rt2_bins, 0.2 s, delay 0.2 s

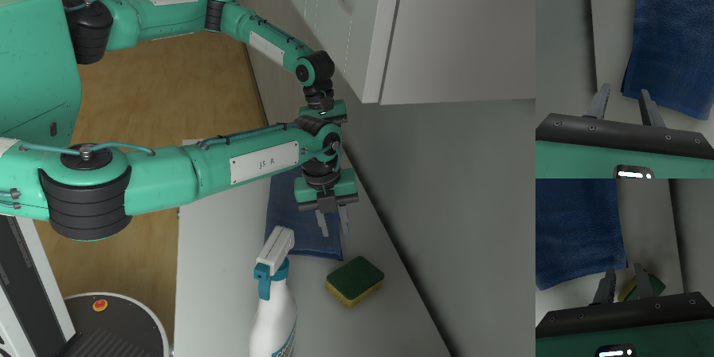R 673 239 67, 25 11 -96, 88 38 28, 28. L 565 503 65, 32 -9 -94, -89 -39 -26, 44. Camera 832 -397 645, -35 73 -59, 89 45 2

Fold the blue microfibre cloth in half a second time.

0 101 102 148 128 132 119 190 134 99 134 125 131 151 153
